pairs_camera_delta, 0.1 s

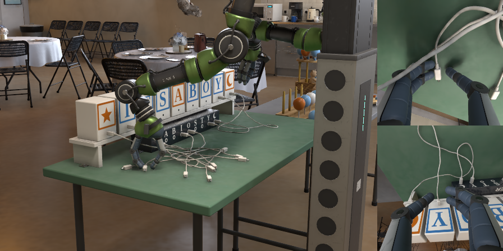R 232 -188 2185, -21 91 36, -53 20 -82, 22, tips 0 -20 146, 12 19 146, -12 19 147. L -130 121 1662, -7 98 17, 98 10 -15, 21, tips 0 19 145, 12 -19 147, -12 -18 146. Base. Camera 1328, -1 -97 -24

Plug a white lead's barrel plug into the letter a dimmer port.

R: position x=+0 y=+0 z=+0 grip=-1 thumb thumb_x=+0 thumb_y=+0 thumb_z=+0 index index_x=+0 index_y=+0 index_z=+0 | L: position x=+0 y=+1 z=+1 rotation rx=+0.2 ry=+0.2 rz=+0.1 grip=+1 thumb thumb_x=+0 thumb_y=+1 thumb_z=+0 index index_x=+0 index_y=+0 index_z=+0 middle middle_x=+0 middle_y=-1 middle_z=+0 | base forward=+0 left=+0 turn_left=+0.0
